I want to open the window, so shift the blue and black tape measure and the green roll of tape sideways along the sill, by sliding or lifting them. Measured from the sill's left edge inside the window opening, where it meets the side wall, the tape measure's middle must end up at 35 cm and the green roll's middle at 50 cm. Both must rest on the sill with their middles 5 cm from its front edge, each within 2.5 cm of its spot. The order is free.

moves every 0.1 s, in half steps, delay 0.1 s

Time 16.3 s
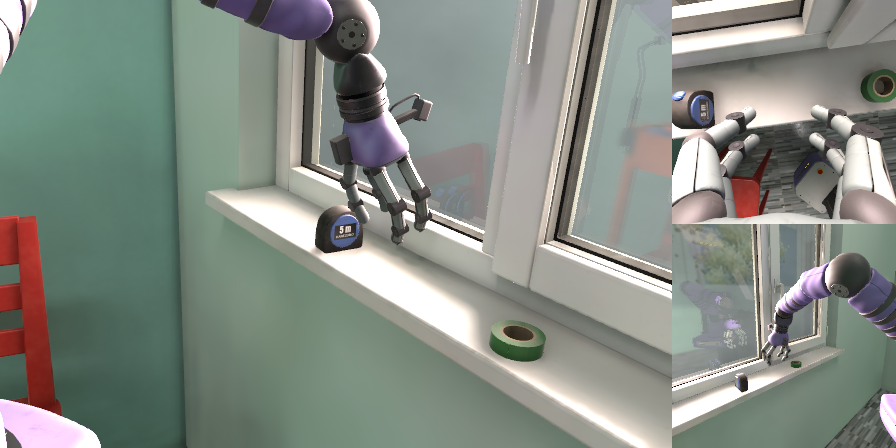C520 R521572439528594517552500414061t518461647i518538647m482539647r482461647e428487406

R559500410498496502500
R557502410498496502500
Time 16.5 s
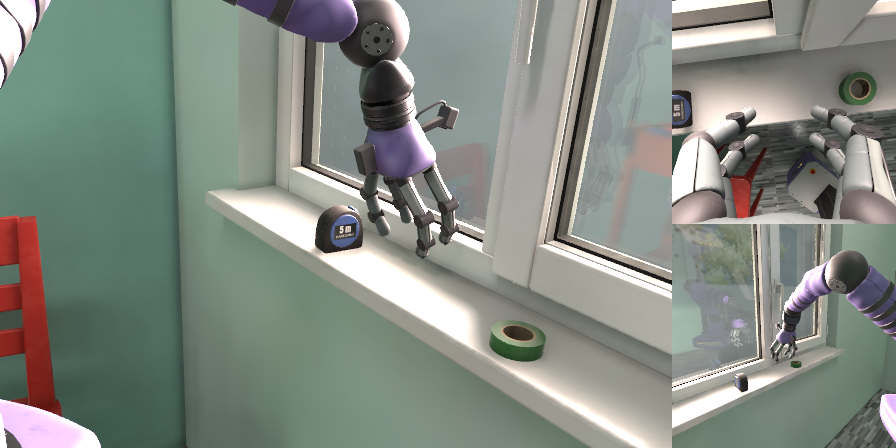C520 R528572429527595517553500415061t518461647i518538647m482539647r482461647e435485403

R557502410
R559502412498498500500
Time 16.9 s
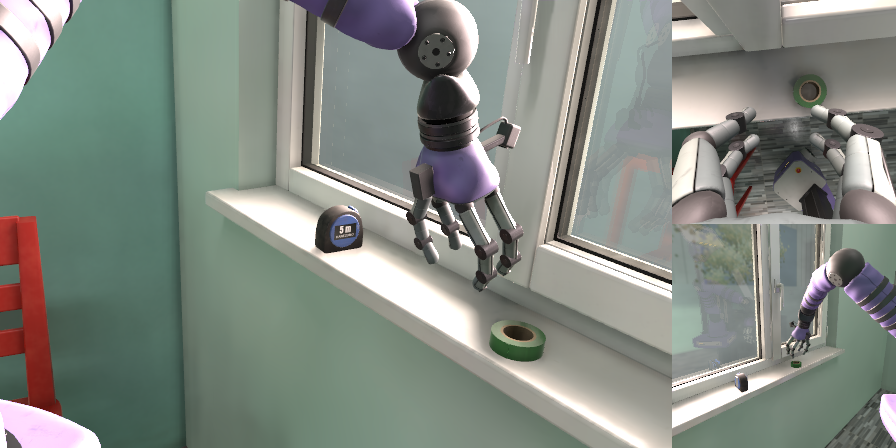C520 R540573410526595517555500417061t518461647i518538647m482539647r482461647e449482398

R548524440500498502500e557516491
R539536462
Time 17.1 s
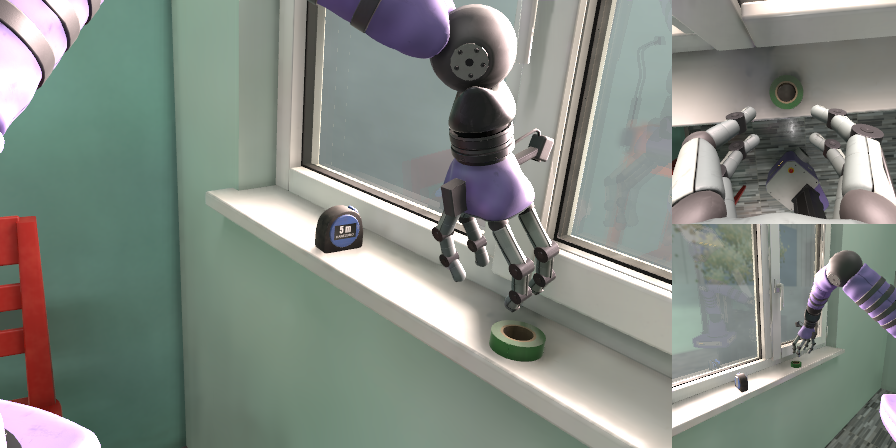C520 R546575402525595517556500417061t518461647i518538647m482539647r482461647e456484397

R526536482
R514530496
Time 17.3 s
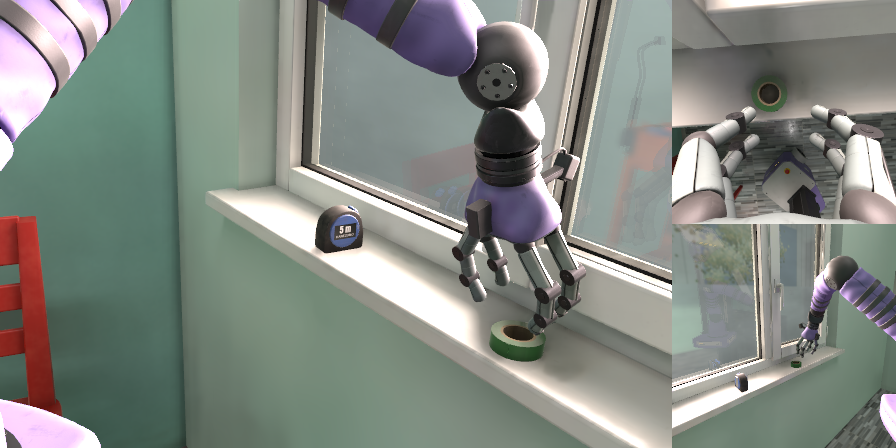C520 R550579398525595517556500417061t518461647i518538647m482539647r482461647e460486397

R504518501
hold
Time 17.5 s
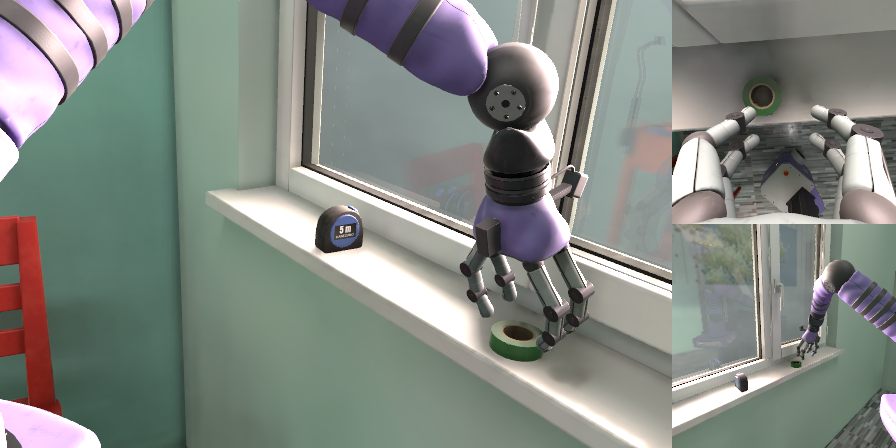C520 R551582398525595517556500417061t518461647i518538647m482539647r482461647e461487397

hold
hold
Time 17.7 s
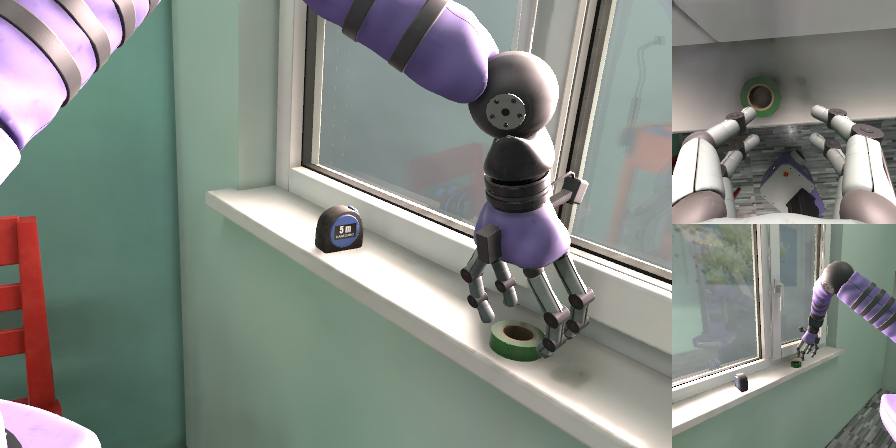C520 R551583398525595517556500417061t518461647i518538647m482539647r482461647e461487397

R505512503
R507524505
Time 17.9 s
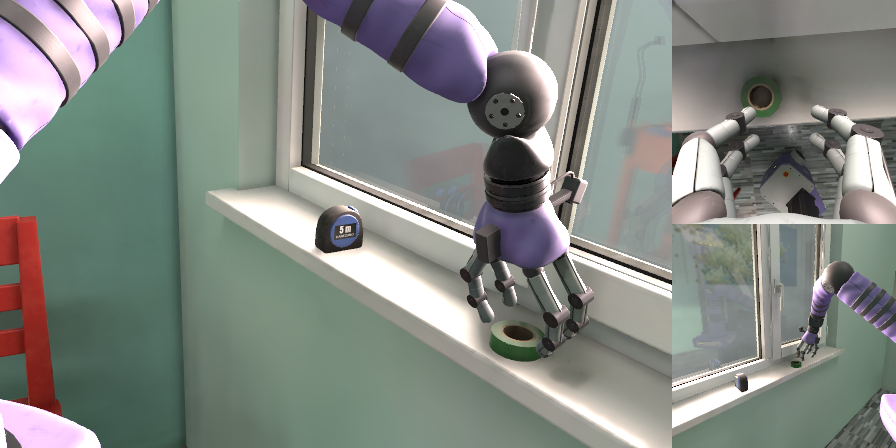C520 R551583399525595517556500417061t518461647i518538647m482539647r482461647e462488397

R509536507
R511540506
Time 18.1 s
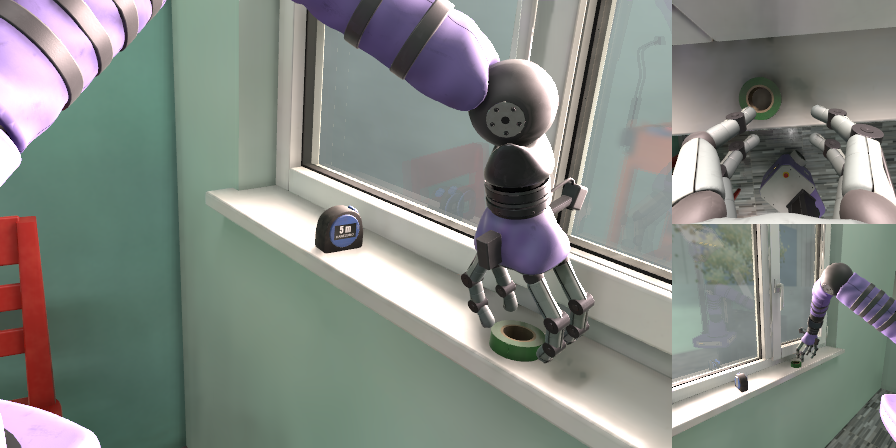C520 R552586399525595517556500417061t518461647i518538647m482539647r482461647e463490398

R511538506
R509532505
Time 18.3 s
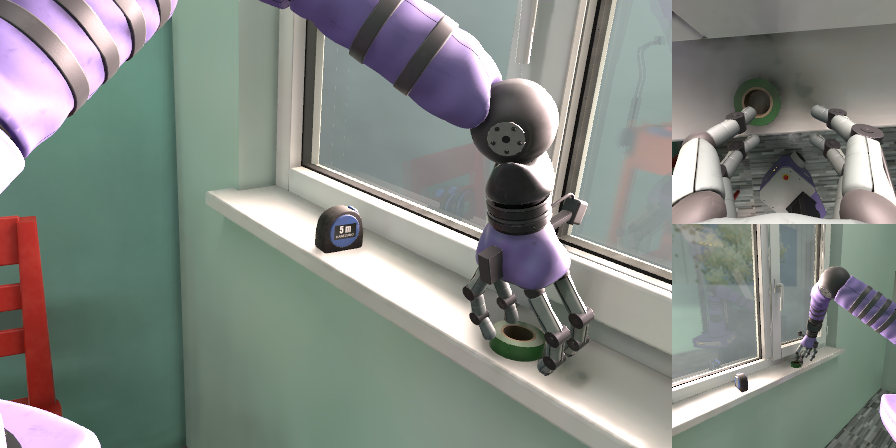C520 R554591400525595517556500417061t518461647i518538647m482539647r482461647e466493399

R507522503
R502516502
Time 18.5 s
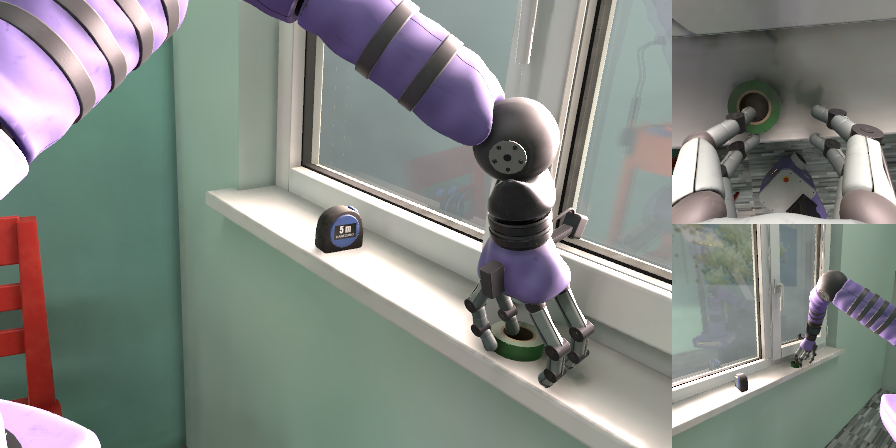C520 R555594400525595517556500417061t518461647i518538647m482539646r482461646e467494399

R501516504
hold
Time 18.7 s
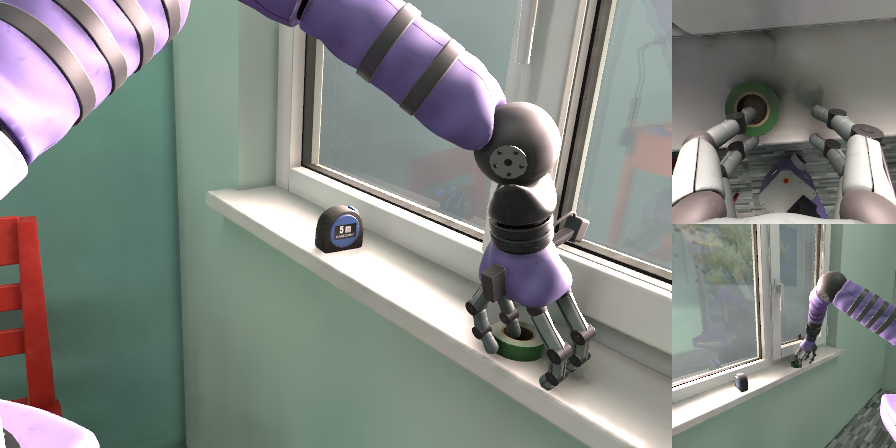C520 R555594400525595517556500417061t518461647i518538647m482539646r482461646e467494399

hold
R494506513
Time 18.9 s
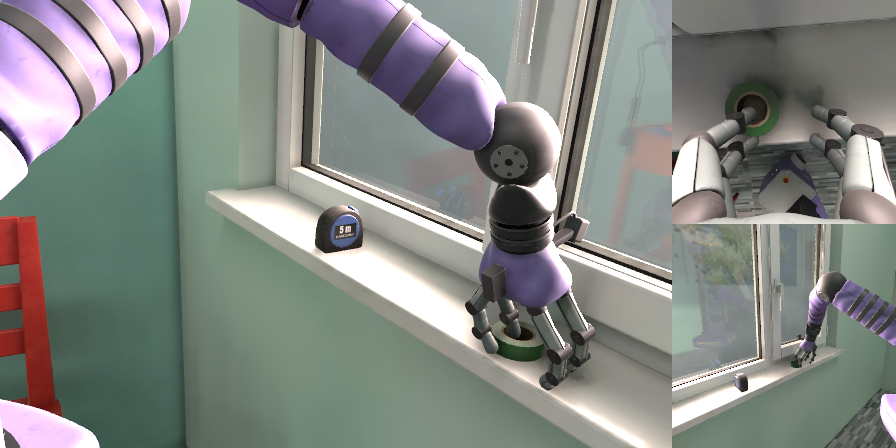C520 R555594401525595517556500417061t518461647i518538647m482539646r482461646e467494400

R484498527
R472496545502498500500m500499501r500499501
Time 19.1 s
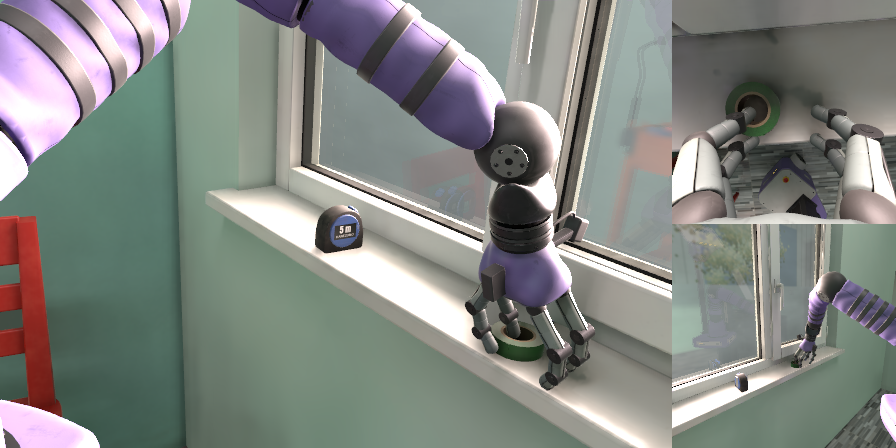C520 R554594402525595517556500417061t518461647i518538647m482541646r482462646e465494400

R462496554500496500500m500498501r500499501
R452498568500496498500m500499500
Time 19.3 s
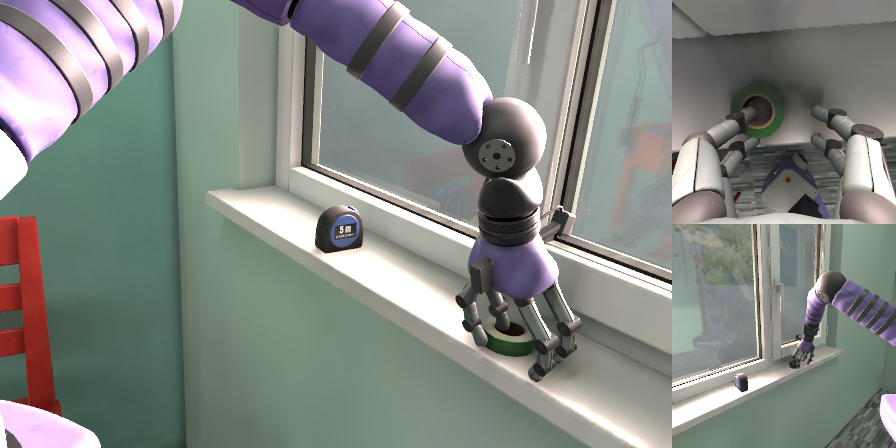C520 R550593407524595517557500418061t518461647i518538647m482540647r482461647e461493402

R444500581500496498500e442502529
R440500586500494500500e442508529
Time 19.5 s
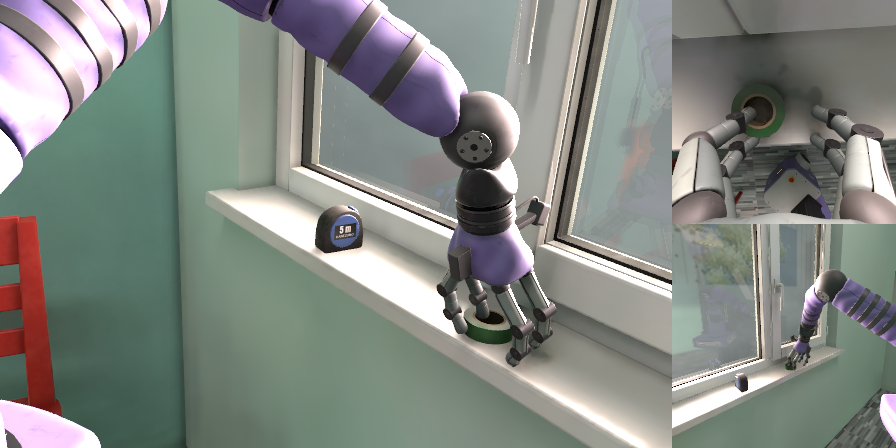C520 R543593418525595517559499419061t518461647i518538647m482539647r482461647e455493405

R442500584e445508525
R447498575500496500500r500500499e450508520
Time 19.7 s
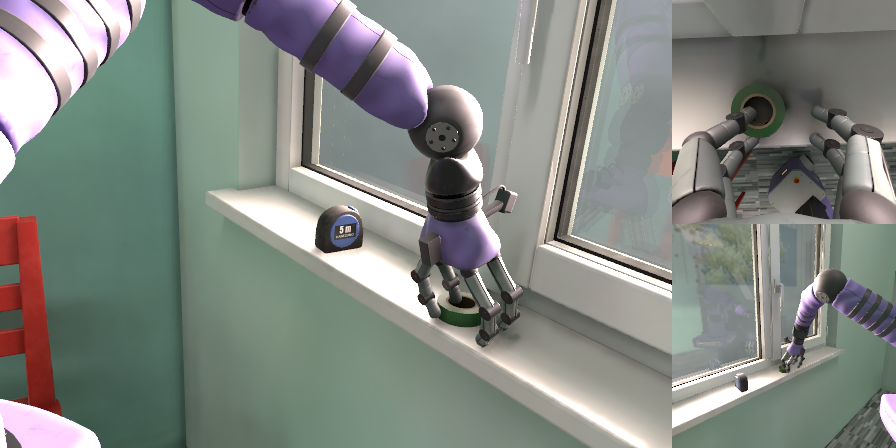C520 R538593425524595518560500420061t518461647i518538647m482539647r482461647e448494408

R454498568502496500500e458508516
R462500556502496500500
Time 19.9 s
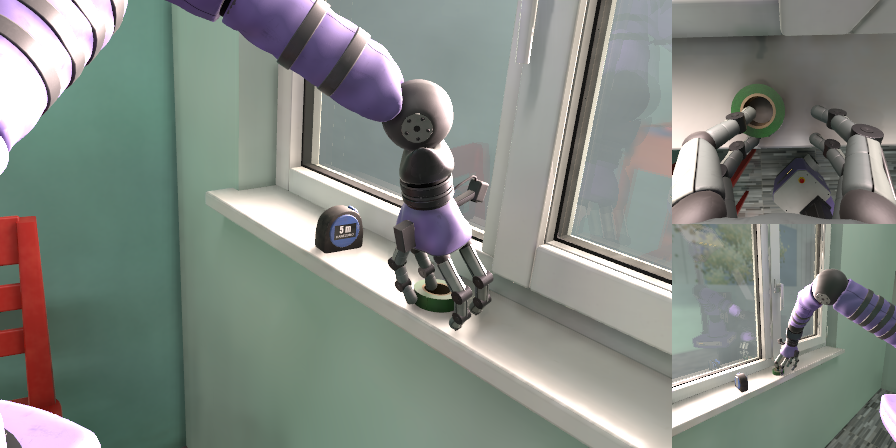C520 R532593433524595518561500421061t518461647i518538647m482539647r482461647e443495410

R468500545
R477500534
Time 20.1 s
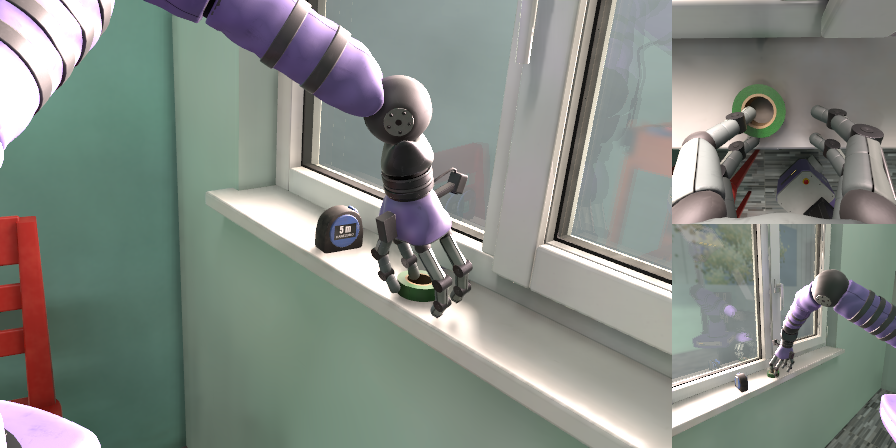C520 R528593440524595519562500422061t518461647i518538647m482539647r482461646e440496411

R485500522
R492500511
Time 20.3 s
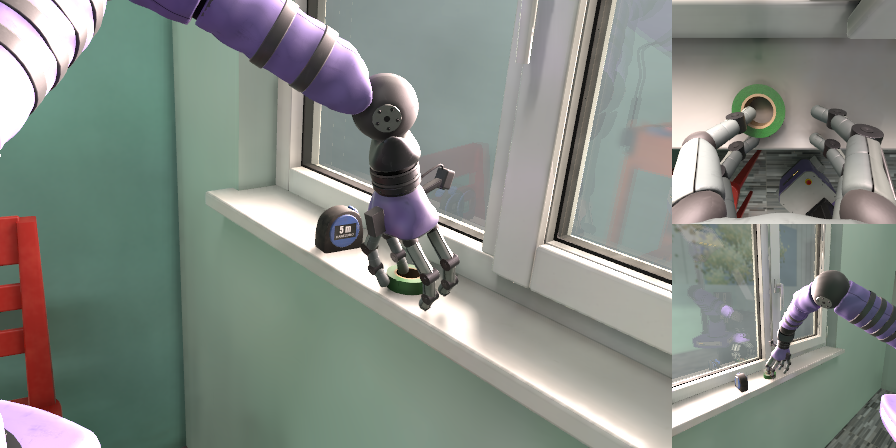C520 R526593442524595519562500422061t518461647i518538647m482539647r482461646e439497412

hold
hold
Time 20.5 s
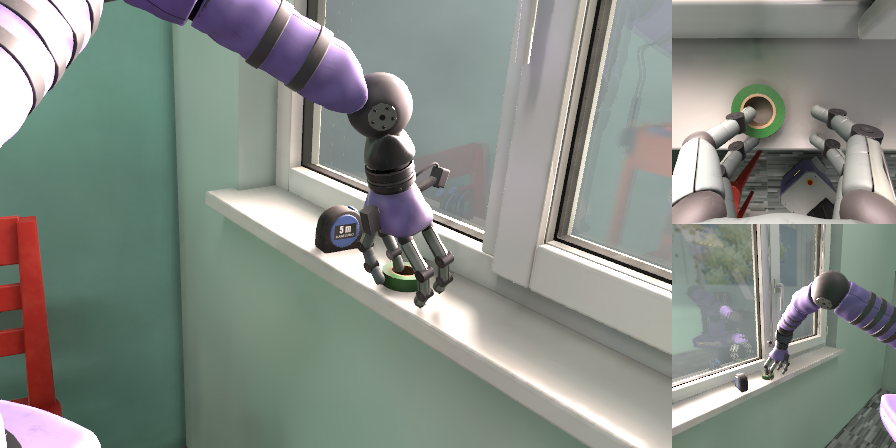C520 R525593443524595519562500422061t518461647i518538647m482539647r482461646e438497412

hold
R503480495t500494500i500506500m500505500r500495501
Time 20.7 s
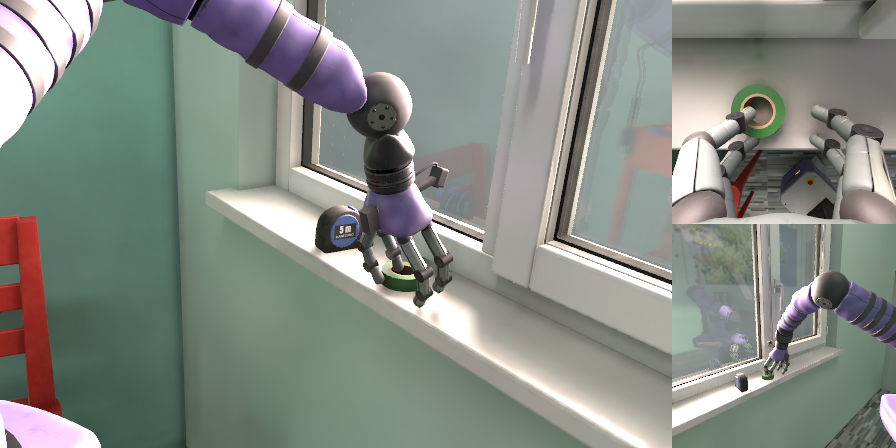C520 R525593443524595519562500422061t518461647i518538647m482539647r482461646e438497412

R500460490t500489500i500512500m500511500r500489501
R483442480t500484500i500516500m500516500r500484500
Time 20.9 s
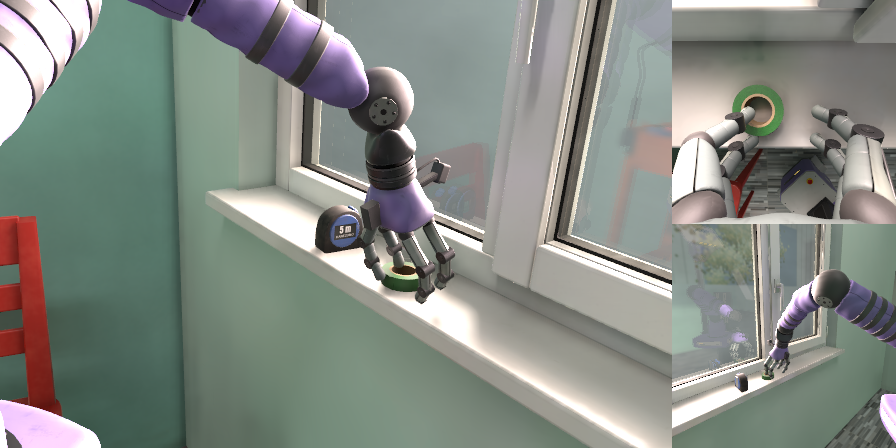C520 R526589442524595519562500422070t518456647i518543647m482543647r482457647e438494410

R463434469t500483500i500518500m500518500r500482500
R448432461t500483500i500519499m500519499r500481499
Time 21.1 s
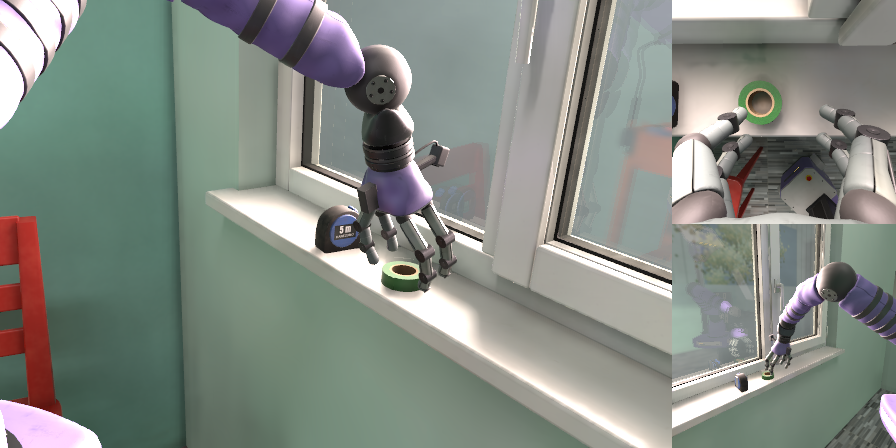C520 R522582439524595519562500422092t518446647i518553647m482553647r482446647e433488407

R441436460t500482499i500519499m500519499r500481499
R446446466t500486499i500515499m500515499r500485499e446458462
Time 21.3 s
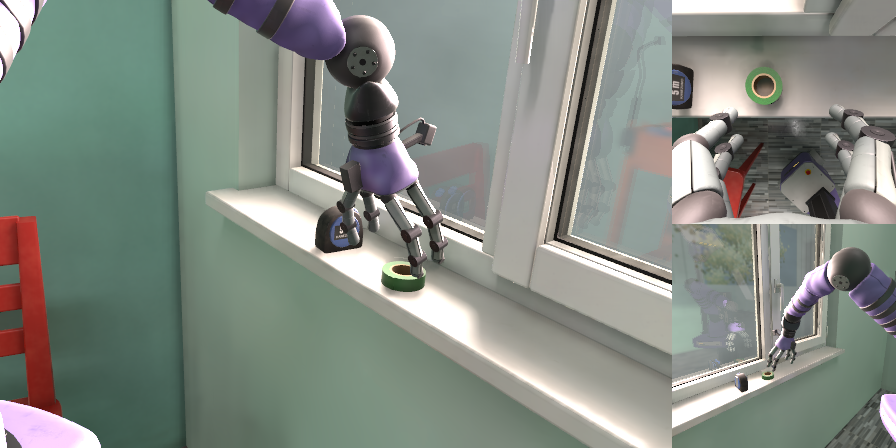C520 R515575435524595520562500422114t518435647i518565647m482565647r482435647e427482402

R457458470t500491500m500509500e457470470
R470470478i500503500r500497500
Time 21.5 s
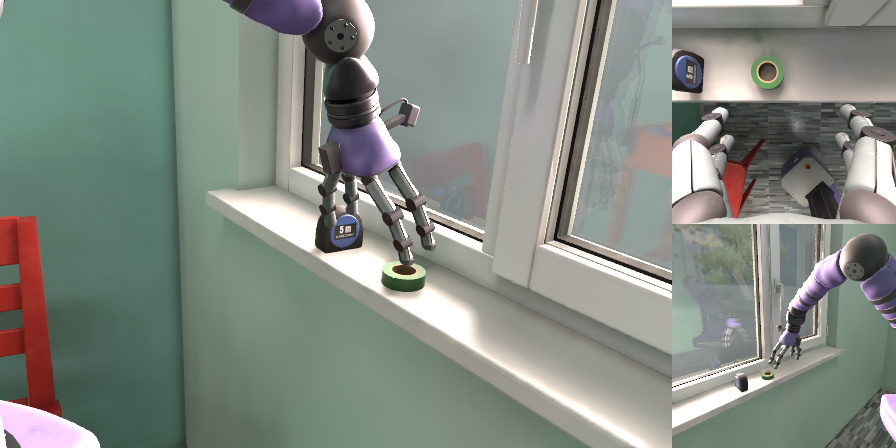C520 R510569431524595520562500422126t518426646i518574646m482574646r482426646e421478398

R480480485
R491490493
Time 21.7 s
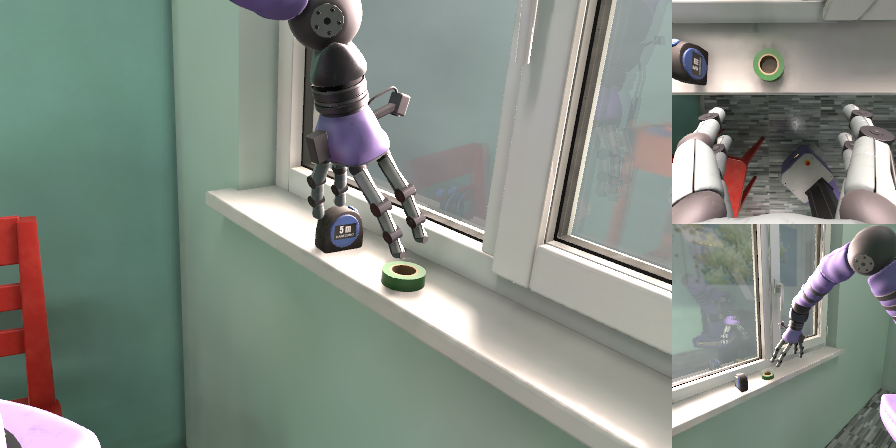C520 R508567429524595519562500422126t518426647i518574646m482574646r482426646e419476396

hold
hold
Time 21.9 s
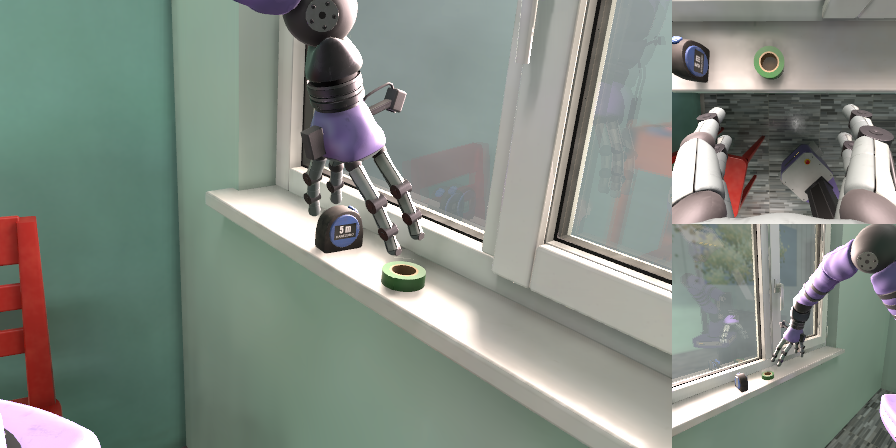C520 R508567429524595519562500422126t518426647i518574646m482574647r482426646e419476395

hold
hold
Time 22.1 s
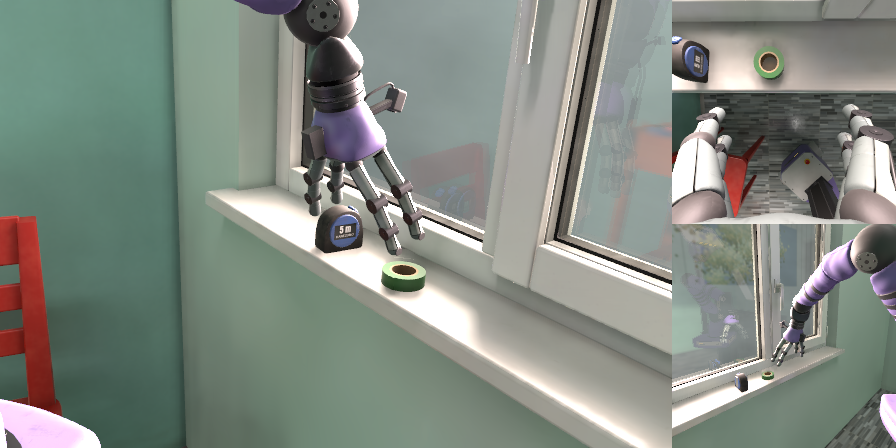C520 R508567429524595519562500422126t518426647i518574646m482574647r482426646e419476395

hold
hold
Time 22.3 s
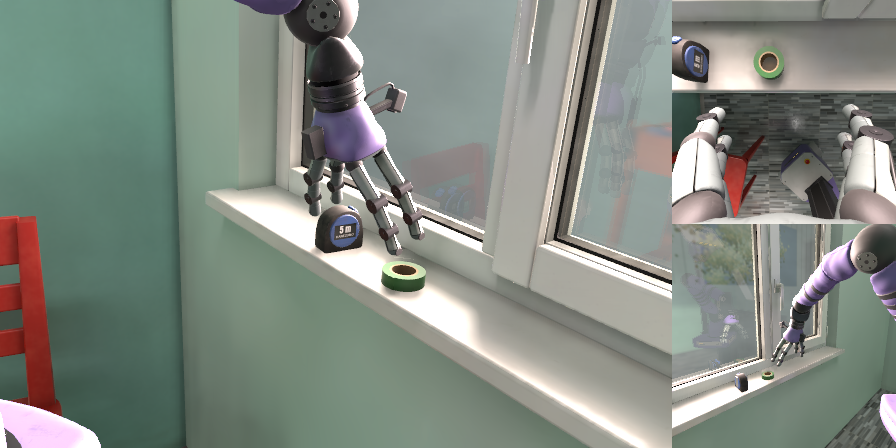C520 R508567429524595519562500422126t518426647i518574646m482574647r482426646e419476395

hold
hold
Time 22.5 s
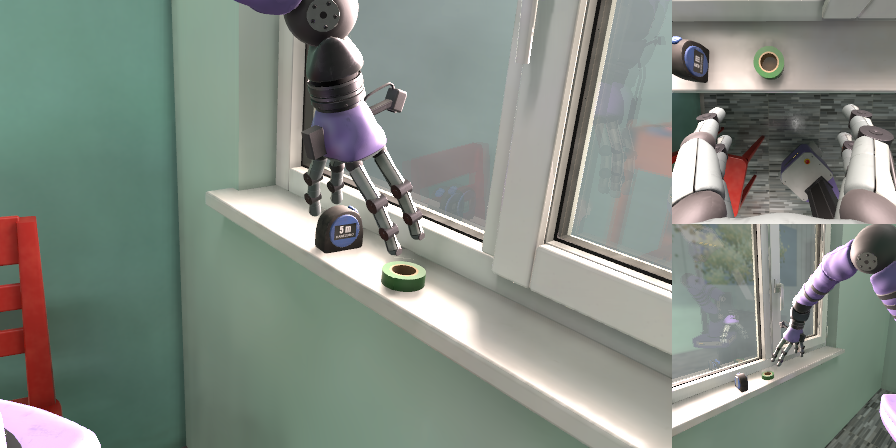C520 R508567429524595519562500422126t518426647i518574646m482574647r482426646e419476395

hold
hold
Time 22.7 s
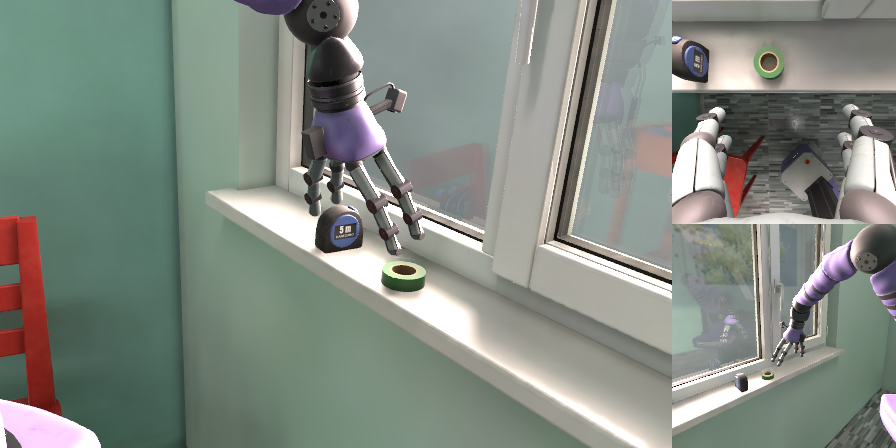C520 R508567429524595519562500422126t518426647i518574646m482574647r482426646e419476395

done
